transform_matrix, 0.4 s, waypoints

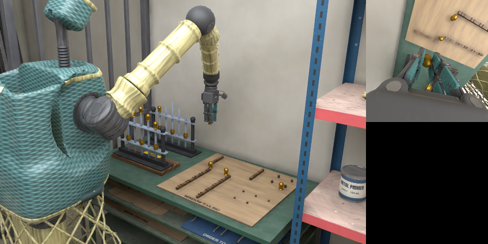R 795 -110 257, 0 -1 -100, -98 -18 0, 20. Base. Camera -709 -1331 915, 69 65 -33, 69 -73 0
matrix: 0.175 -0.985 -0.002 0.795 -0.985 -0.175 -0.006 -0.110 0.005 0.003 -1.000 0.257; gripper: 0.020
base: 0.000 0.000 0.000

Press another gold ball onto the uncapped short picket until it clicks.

matrix: 0.071 -0.997 -0.003 0.811 -0.997 -0.071 -0.002 0.053 0.002 0.003 -1.000 0.277; gripper: 0.000
